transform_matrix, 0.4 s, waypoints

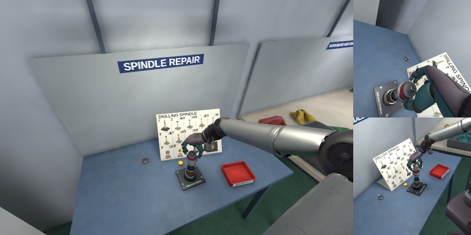R 499 121 208, -1 0 -100, 40 91 -1, 52, tips 15 13 124, 24 80 125, 6 80 125, -10 40 66, -22 39 59. Base. Camera 29 160 765, 81 7 -58, 8 -100 0
matrix: -0.915 0.404 -0.007 0.499 0.404 0.915 -0.003 0.121 0.006 -0.005 -1.000 0.208; gripper: 0.052; thumb: 0.015 0.013 0.124; index: 0.024 0.080 0.125; middle: 0.006 0.080 0.125; ring: -0.010 0.040 0.066; little: -0.022 0.039 0.059
base: 0.000 0.000 0.000

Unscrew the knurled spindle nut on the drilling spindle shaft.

matrix: -0.431 0.902 -0.006 0.499 0.903 0.431 -0.005 0.120 -0.002 -0.008 -1.000 0.207; middle: 0.007 0.081 0.125; ring: -0.010 0.040 0.065; little: -0.021 0.040 0.059
